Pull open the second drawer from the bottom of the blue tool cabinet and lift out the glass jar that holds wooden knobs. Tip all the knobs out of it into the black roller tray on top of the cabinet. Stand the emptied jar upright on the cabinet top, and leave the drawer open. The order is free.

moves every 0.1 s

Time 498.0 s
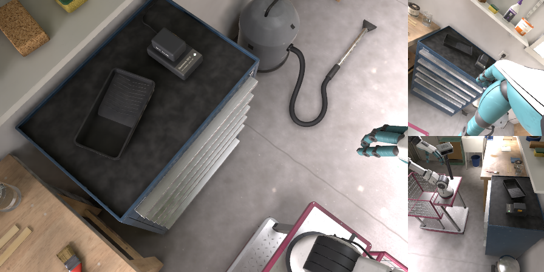C571 R579646286500600500423500563096t515488623i521606624m504606625r487607622e642651205

R500499498
Rt507504501i500503499m500501500
Rt537527501i501509496m500509499r500504499
Rt558557487i503525486m500522495r499513495
Rt551582467i505531479m500539482r497528485
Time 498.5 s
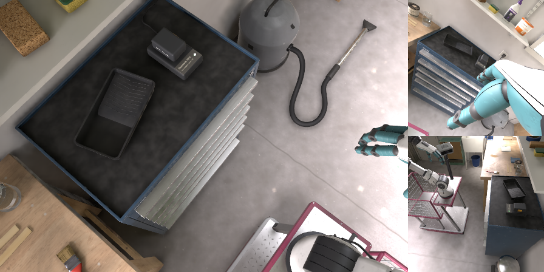C571 R579646286500600500423500563090t550511624i522614621m504616624r487611620e642651205

Rt512589453i505530475m500536479r495531480
Rt487563462
Rt479533481i501505495m501508493r498510491
Rt488510496i500497502m501500500
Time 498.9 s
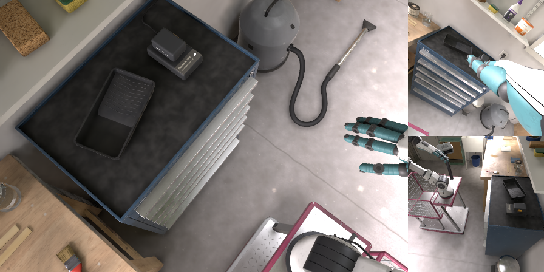C571 R579646286500600500423500563035t566596578i526641600m504651604r483641602e642651205

Ri499480512m500488509r500496503
Rt501498501i497457512m500463516r502477513
Rt502497503i497449502m500446509r503454513
Rt502498501i498461493m500451500r503449504
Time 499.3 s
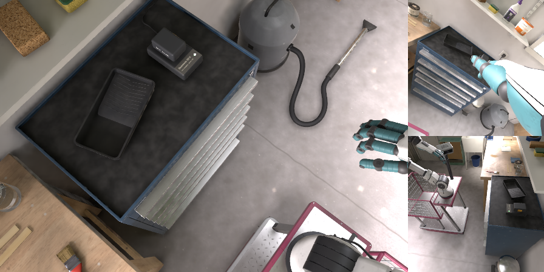C571 R579646286500600500423500563003t560600577i524610614m504627618r484628610e642651205

Rt505497501m500468492r502462495
Ri500494496r501481494
Rt502497501i500498499r501493497
Rt500498501r500496497
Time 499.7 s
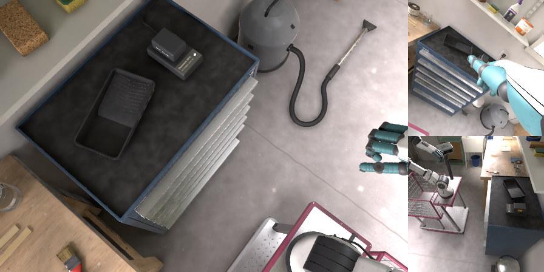C571 R579646286500600500423500563000t565597579i523581605m504585612r486581608e642651205

R497502500499501499500
R491509503496502497500
R482520508491504494500
R474531513487507491500
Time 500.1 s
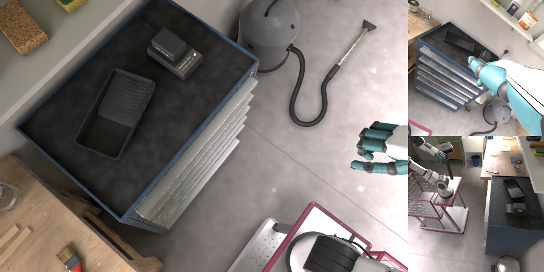C571 R577649287503600496424505565000t564595579i523580605m504584612r486578606e639647206

R468540518483509489500
R465546521480510488500
R466553523478511488500
R471555522478512491500
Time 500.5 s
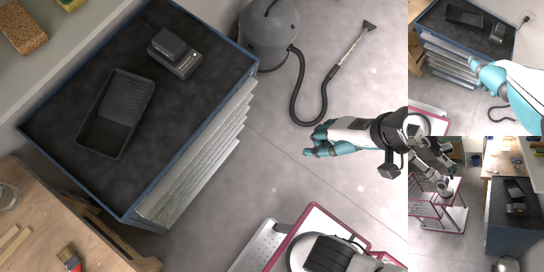C571 R563669296517592465438538569000t564595579i523580605m504584612r486578606e621632217

R478557522477512494500
R484559523476513496500
R490559522478513499500
R493559521478514501500
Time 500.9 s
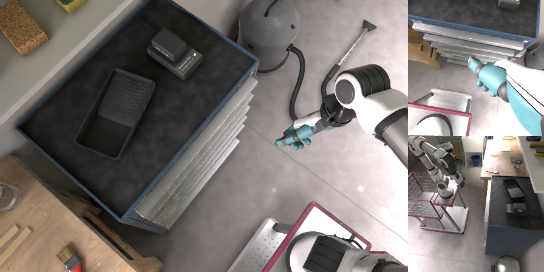C571 R556693305513573433453564561000t564595579i523580605m504584612r486578606e597621235

R496557520479514503500
R496556519480515504500
R497554518482515505500e419514571
R498556518482516506500
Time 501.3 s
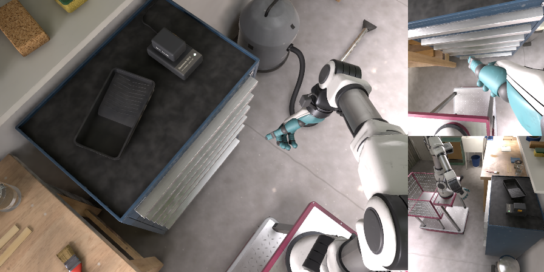C571 R553713311496554416459576550000t564595579i523580605m504584612r486578606e563621261

R499559518482518508500
R498558517483519510500
R497557518483520511500
R497556519485520511500
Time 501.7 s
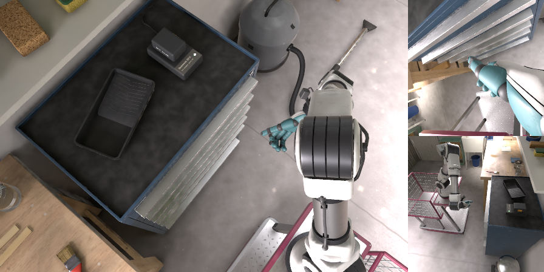C571 R551739320465524410460583538000t564595579i523580605m504584612r486578606e547639297

R496555519486521510500e499557570
R495553519487522510500e505558562
R493554520488523510500e512559556
R493555522489523510500e517560550
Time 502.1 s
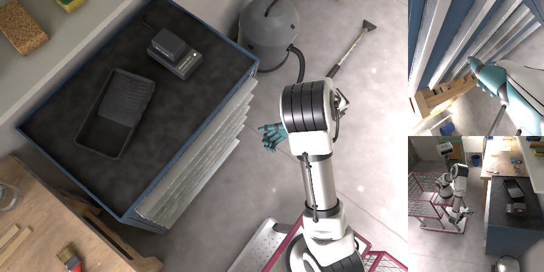C571 R548761329437500422458584534000t564595579i523580605m504584612r486578606e550663324

R493554522490523509500e519560543
R493556523490524508500e521561537
R493556523490525507500e522561531
R492557523489526506500e521560526
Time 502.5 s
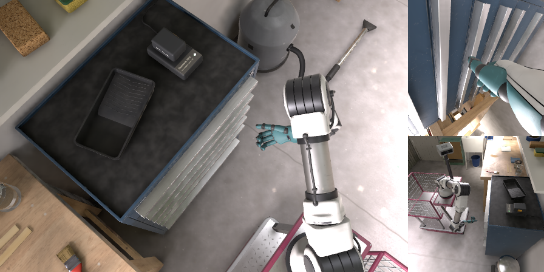C571 R545784340416481448459584536000t564595579i523580605m504584612r486578606e559688340

R492558522489526506500e521560521
R493559522489525505500e520559516
R494560520489525504500e519557511
R494562517488526503500e518557508
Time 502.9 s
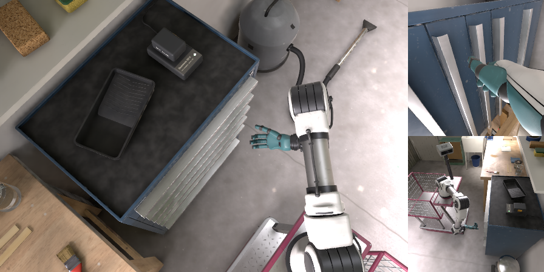C571 R542805350407469480464586536000t564595579i523580605m504584612r486578606e568713347

R494562513487525502500e517555504
R494561510487524501500e514553500
R495563508486524501500e513553497
R496564505485524501500e512552494
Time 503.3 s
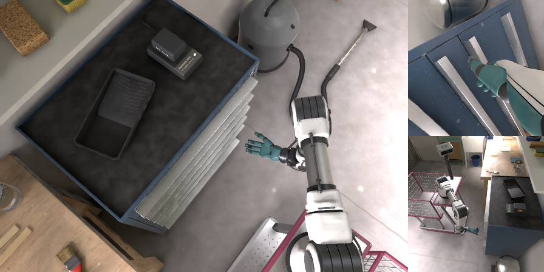C571 R540835357409465523473591530000t564595579i523580605m504584612r486578606e575736347

R497563503485523501500e510550492
R497556503486521500500e507543491
R497546502488517500500
R498532502492512500500
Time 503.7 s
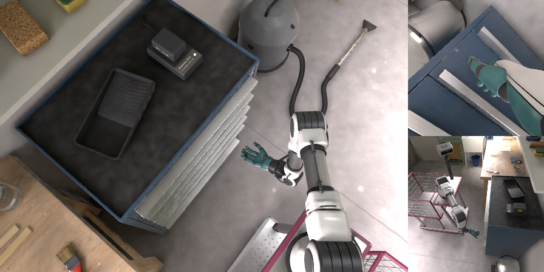C571 R540857360420470552478595521000t564595579i523580605m504584612r486578606e578755344

R498520501495508500500
hold
hold
R500498499
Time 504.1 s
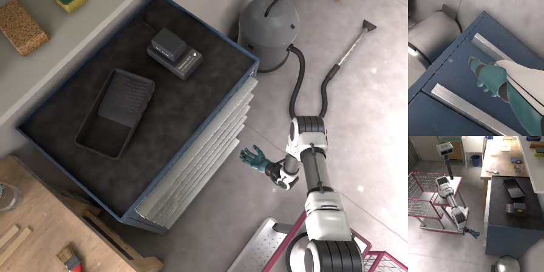C571 R540865361425474561480596517000t564595579i523580605m504584612r486578606e579759342

hold
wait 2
R500497499
R500496499
hold
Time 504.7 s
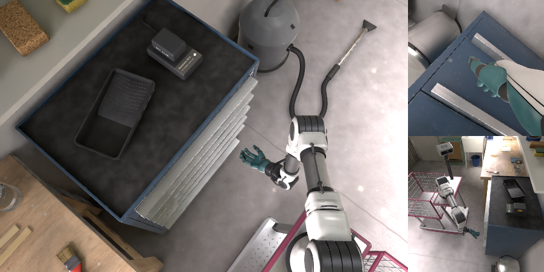C571 R540865361425474561480597517000t564595579i523580605m504584612r486578606e579758343

hold
hold
R494498504
R488499509
R482499515
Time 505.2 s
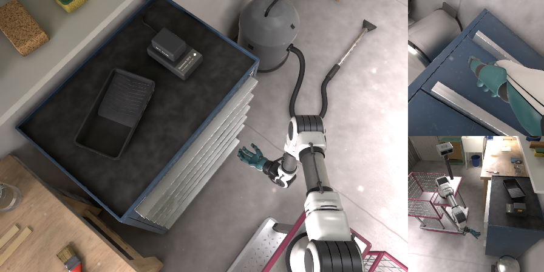C571 R536865363425474561480597517000t564595579i523580605m504584612r486578606e578758343

R478498518
R475498520
R475498519e483496501
R478496518e483495501
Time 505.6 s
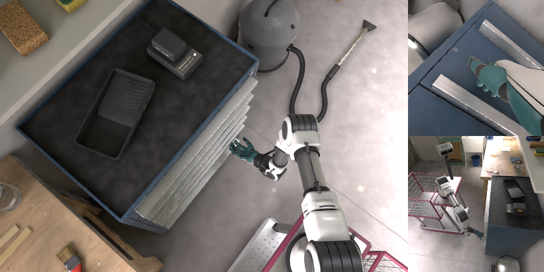C571 R526865372425474561480596517000t564595579i523580605m504584612r486578606e572757343

R481493515
R488487509
R496482503
R502481498
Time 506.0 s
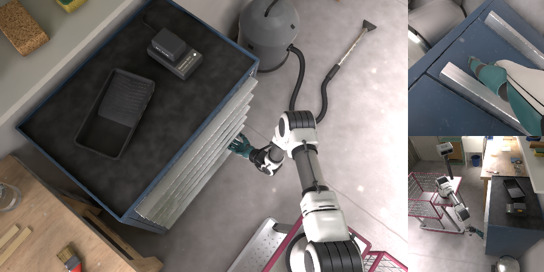C571 R523860375425474561480597517000t564595579i523580605m504584611r486578606e569752344

R505484495
R511490491
R516495487500500500500
R520498484
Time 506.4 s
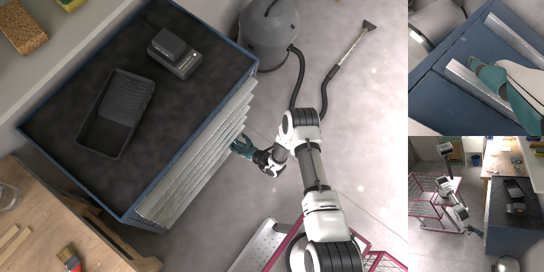C571 R526856372425473561479596517000t564595579i523583606m504584611r486581607e571748345

R525499479499500498500r501498499
R533500473498500497500i500496498
R539499468497500497500r501497498
R545499464497500497500e520502499
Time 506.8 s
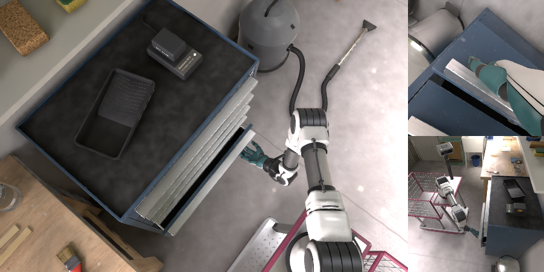C571 R539856362425476562481597515000t564595579i523581605m504584611r487579606e578749345

R548499462498500497500i500497499r500497499
R549499460498499497500i500497499
R549499460498499497500
R549498460497500496500e525508495
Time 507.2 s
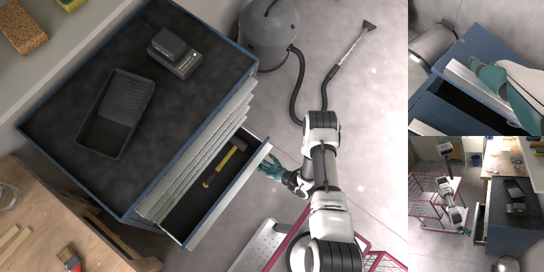C571 R558857346424480562484598512000t564595579i523580605m504584611r487578606e588752344

R549498460i500498499e524509494
R548498461498500497500
R548499460498499497500
R548498461498499497500
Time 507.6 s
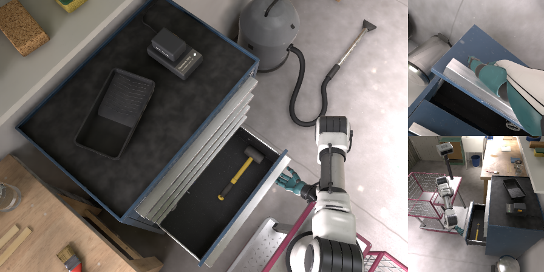C571 R576857331423485562488599510000t564595579i523580604m504584611r487577605e598756341

R546498462498500497500e542507486
R541498466498500497500r500500499e542504485
R534499472498500498500i500499500r500501500e532504487
R525499479r500501500e527501489
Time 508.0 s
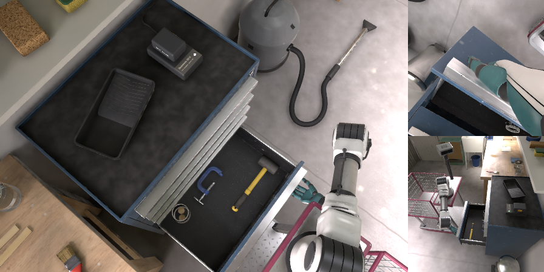C571 R590857320423488563491599507000t564595579i523579604m504584611r487577605e613758335

R517499486499500499500e526497490
R509498492i500501500e518495493
R504498496500500499500e507497497
R501499499e501499500
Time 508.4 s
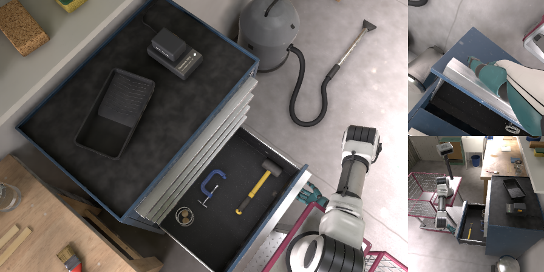C571 R594857316423489563492599507000t564595579i523580605m504584611r487578605e620757332

Rr500500501
R500500500
R499505500498500497500
R498512501495500494500
R503513497492500491500
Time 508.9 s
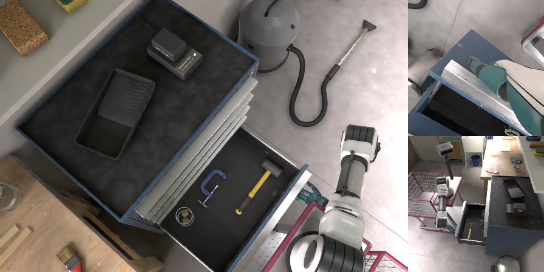C571 R594860316423494563496600504000t564595579i523580604m504584611r487578606e619757333

R510509492491499488500
R517497486494497487500
R519484485498494487500
R515467489507490490500
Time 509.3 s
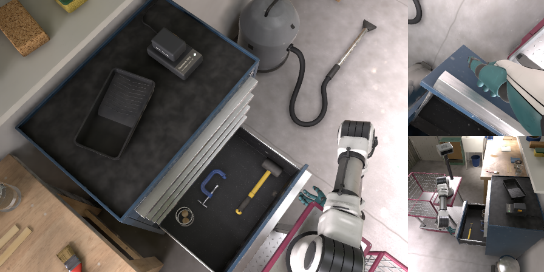C571 R600861312421513560513599495000t564595579i523580604m504584611r487578606e615753336

R508454496515485493500e496478507
R503449499519482495500
R498452501520480495500
R489463505521480495500
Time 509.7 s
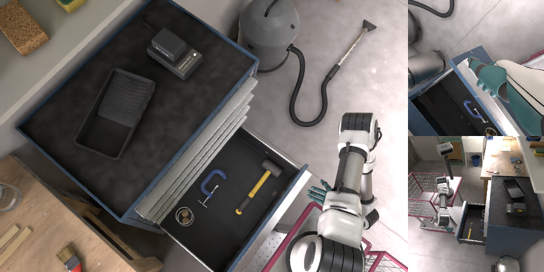C571 R601842310410510543521595521000t564595579i523580604m504584611r487578606e614743339

R478477510521480496500
R468489514521481496500e474499509
R462497516520481495500
R458501517520481495500
